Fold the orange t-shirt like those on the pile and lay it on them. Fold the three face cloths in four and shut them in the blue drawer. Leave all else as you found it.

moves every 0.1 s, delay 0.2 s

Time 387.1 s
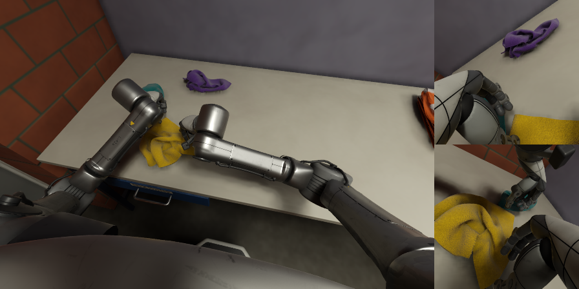C555 R476637346499600501438498579039t514523634i525578635m506579636r489580631e570612293 L442638379500600503498503400040t514477634i525421635m507421635r489421631e398623284 E512555

R497505502500499500500 L501506499500499500500
hold
hold
R501499499
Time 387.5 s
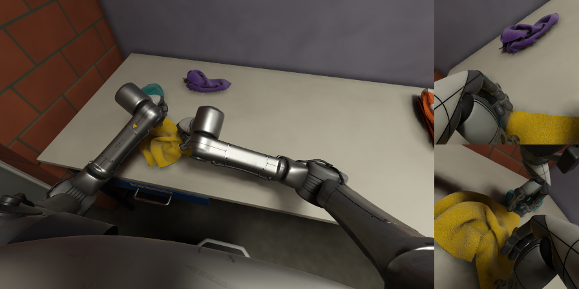C555 R474641347500600501437499577039t514523634i525578635m506579636r489580631e569612293 L442641379500600502499502400040t514477634i525421635m507421635r489421631e399624283 E512555

hold
R501500499 L500499499
R501501499 L500501499
R501503499 L501503499
R500505499 L501505499
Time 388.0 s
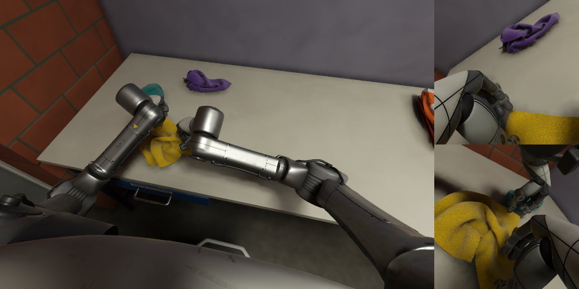C555 R474641348499600501437498577039t514523634i525578635m506579636r489580631e569612293 L442641380500600502499502400040t514477634i525421635m507421635r489421631e399624283 E512555

R500507499 L501506498
R500508499 L500507498
R501508499 L500507499
R501507499 L501508499
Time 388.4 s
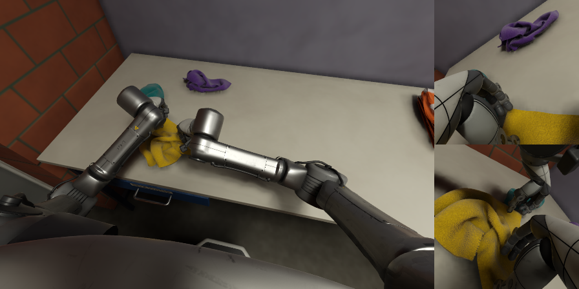C555 R473644348499600501437499577039t514523634i525578635m506579636r489580631e569614292 L442644379500600502499502400040t514477634i525421635m507421635r489421631e399625282 E512555

R501507499 L501508499
R500506499 L500506499
R500504499 L500504499
hold
